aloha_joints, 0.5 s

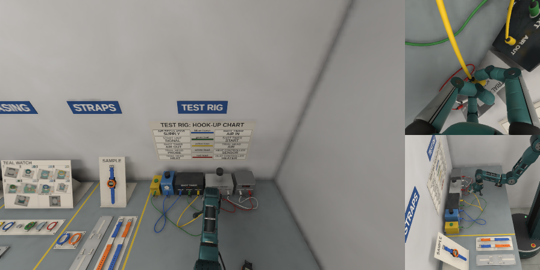R joints 6 18 87 -1 -106 1, 571 -56 858, 63 -9 -77, 77 -8 63, 22, tips 0 30 106, 11 7 136, -13 8 137. Torso joints 725. Base. Head 0 33. Camera 119 0 1640, 84 0 -55, 0 -100 0
[0.103, 0.323, 1.511, -0.015, -1.847, 0.010, 0.15, 0.000, 0.030, 0.106, 0.011, 0.007, 0.136, -0.013, 0.008, 0.137, 0.725, 0.000, 0.000, 0.000, -0.001, 0.579]

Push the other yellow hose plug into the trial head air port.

[0.106, 0.659, 0.900, -0.037, -1.804, -0.146, 0.05, 0.000, 0.030, 0.106, -0.001, 0.001, 0.126, 0.000, 0.000, 0.127, 0.725, 0.000, 0.000, 0.000, -0.001, 0.579]
